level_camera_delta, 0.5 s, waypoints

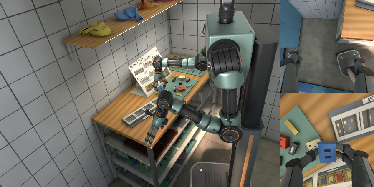R 24 923 1393, 0 100 0, -92 0 -39, 38, tips 0 -28 145, 12 28 146, -12 28 146. L -41 795 779, -29 96 6, 54 11 83, 126, tips 0 75 145, 12 -74 147, -12 -74 147. Base. Camera 1011, -9 56 82, 99 15 0

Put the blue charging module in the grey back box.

R457510414500468500485t500519494i500484496m500484496 L500500499 B500500500
